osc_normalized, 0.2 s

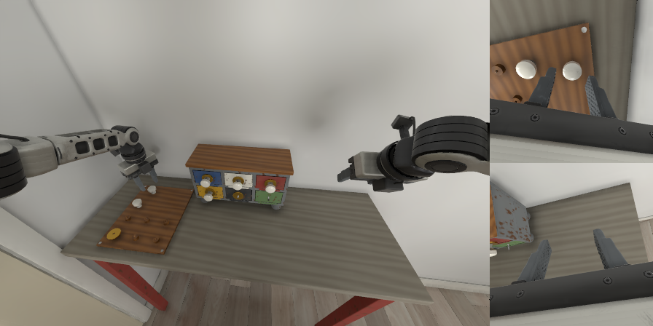R 472 -216 236, 56 2 -83, 5 -100 0, 62. L 521 457 63, 0 0 -100, 93 -38 0, 44. Base. Camera 125 14 526, 78 12 -62, 16 -99 0

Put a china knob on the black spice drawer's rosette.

[0.000, 0.000, 0.000, 0.000, 0.000, 0.000, -0.14, 0.004, 0.003, -0.111, 0.000, 0.000, 0.000, 0.20, 0.000, 0.000, 0.000]
